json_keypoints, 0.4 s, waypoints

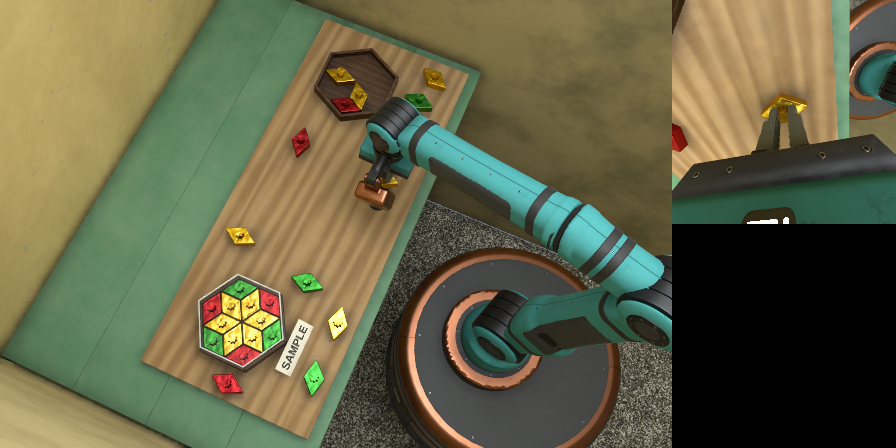R 466 -106 47, 0 -1 -100, -100 -2 0, 13. Camera 300 489 1403, 14 -31 -94, -89 -46 2
{"arm": {"points": [466.2, -105.3, 167.3, 482.5, -105.6, 47.3, 450.0, -106.3, 47.3]}}

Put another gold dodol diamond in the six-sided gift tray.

{"arm": {"points": [475.7, -116.2, 212.1, 490.5, -117.3, 92.0, 460.7, -116.4, 92.1]}}
